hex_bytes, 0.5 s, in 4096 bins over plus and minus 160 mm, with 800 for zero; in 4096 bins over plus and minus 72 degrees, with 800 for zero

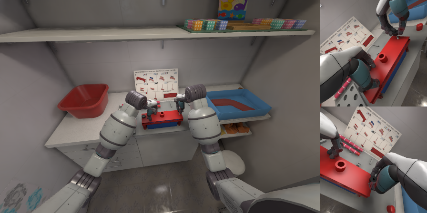R 143 534 561, 0 100 0, -13 0 99, 19, tips 21 38 153, 30 79 155, 6 76 154. L -56 560 525, 0 100 0, -38 1 -92, 45, tips 21 -26 153, 30 -91 154, 6 -91 154. Base. Head -8 42. Camera 1552, 0 67 74, 100 0 0

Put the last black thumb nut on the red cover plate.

80E80180B800800800F677F57CC80D7FC8238007FB80C7FF8047FF80F8008008009F7800800800800800800800800800800800800800800
